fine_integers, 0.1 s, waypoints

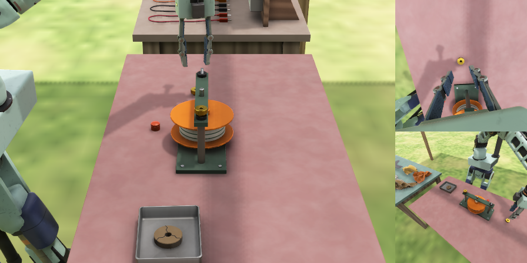R 432 500 120, 1 -1 -100, 96 27 0, 49. Base. Camera 570 -1074 805, -7 86 -50, 100 8 -1
43250,50005,11981,18868,25016,-34,4912,0,0,0

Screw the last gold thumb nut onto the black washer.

43170,50646,9708,16934,26440,67,4910,16,9,-1
